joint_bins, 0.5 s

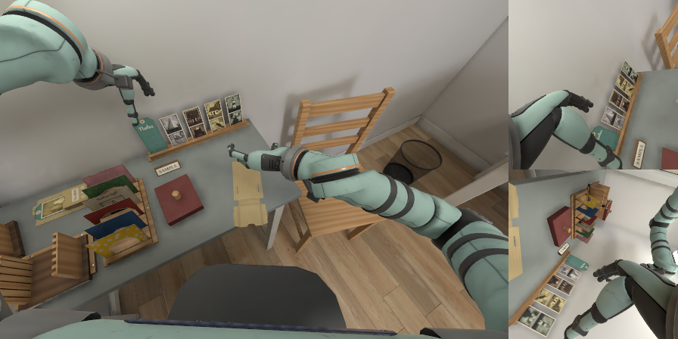R joints 40 37 -48 135 39 -63 -18, 408 16 215, 86 23 -46, -22 97 6, 81, tips 13 -10 103, 18 89 104, 3 90 105. L joints 69 85 -52 124 94 -87 85, 473 271 275, 0 0 -100, -100 0 0, 81, tips 13 10 103, 18 -89 104, 3 -90 105. Torso joints 287. Base. Head 2 52. Camera 109 4 582, 55 2 -84, 4 -100 0

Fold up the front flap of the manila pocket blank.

100 117 139 134 226 42 182 255 128 128 128 128 128 128 128 128 128 128 128 128 128 128 128 128 255 128 128 128 128 128 128 128 128 128 127 128 128 128 128 128
